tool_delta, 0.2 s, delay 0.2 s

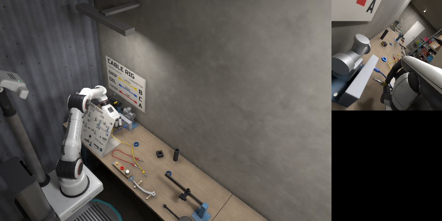R -273 1388 1290, 5 99 -11, 68 -12 -72, 0, tips 24 54 154, 27 79 157, 10 64 89, -14 61 79, -31 60 72. Base. Camera 1439, 5 68 74, 100 -8 0

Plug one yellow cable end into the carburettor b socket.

R502498504501500501501t503519490i503480487m500500500r500500500l501500500 B500500500
